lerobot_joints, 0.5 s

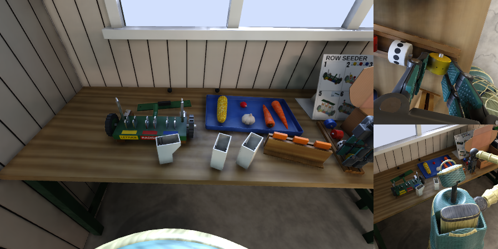R joints 117 65 67 115 101 87 126, 650 -352 42, 0 1 -100, -98 -19 -1, 35. Torso joints 419. Base. Camera 128 31 495, 69 28 -67, 38 -93 0
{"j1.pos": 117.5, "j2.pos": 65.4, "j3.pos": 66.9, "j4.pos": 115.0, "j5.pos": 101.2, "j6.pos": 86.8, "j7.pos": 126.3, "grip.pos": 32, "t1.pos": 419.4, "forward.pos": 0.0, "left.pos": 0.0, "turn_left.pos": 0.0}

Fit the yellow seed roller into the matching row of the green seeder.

{"j1.pos": 117.4, "j2.pos": 65.4, "j3.pos": 66.9, "j4.pos": 114.9, "j5.pos": 101.2, "j6.pos": 86.8, "j7.pos": 126.2, "grip.pos": 24, "t1.pos": 419.4, "forward.pos": 0.0, "left.pos": 0.0, "turn_left.pos": 0.0}
